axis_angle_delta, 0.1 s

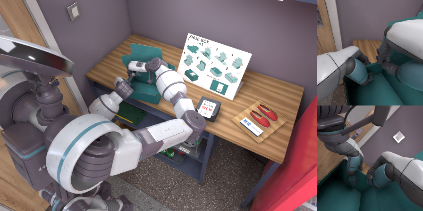R 659 251 961, 9 49 -87, -27 85 46, 0, tips 21 51 152, 31 68 156, 6 63 154. L 624 261 896, 66 5 -75, 7 -100 0, 3, tips 25 -46 152, 30 -71 153, 6 -68 153. Base. Camera -82 -587 1953, 49 42 -77, 60 -80 -6

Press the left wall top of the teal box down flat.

right position: 0.5 -0.6 -1.8; rotation: -0.99 -0.07 0.09 0.8; thumb: 0.1 0.4 -0.1; index: -0.1 -0.8 -0.3; middle: 0.0 -0.2 0.0
left position: 0.3 0.1 -1.2; rotation: -0.19 0.98 -0.02 0.8; gripper: 0.0; thumb: -0.1 -2.4 -0.9; index: -0.1 1.3 -0.5; middle: 0.0 0.6 -0.2
